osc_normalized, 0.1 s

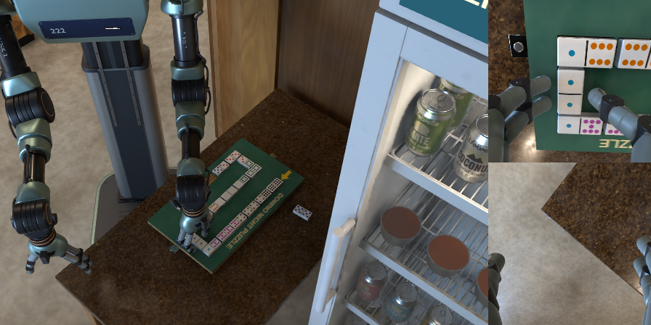R 580 -108 110, 0 0 -100, 0 100 0, 126, tips 0 -75 146, 12 74 147, -12 74 147. L 475 239 35, 0 0 -100, -70 71 0, 37, tips 0 27 145, 12 -26 147, -12 -26 147. Base. Camera 1304 316 1398, -63 4 -78, 7 100 0

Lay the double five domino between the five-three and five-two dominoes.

[0.000, 0.000, 0.000, 0.000, 0.000, 0.000, -1.00, 0.000, 0.000, 0.000, 0.000, 0.000, 0.000, 0.000, 0.000, 0.000, -0.006, 0.023, 0.035, 0.000, 0.000, 0.000, 0.41, 0.000, 0.000, 0.000, 0.000, 0.000, 0.000, 0.000, 0.000, 0.000, 0.000, 0.000, 0.000]
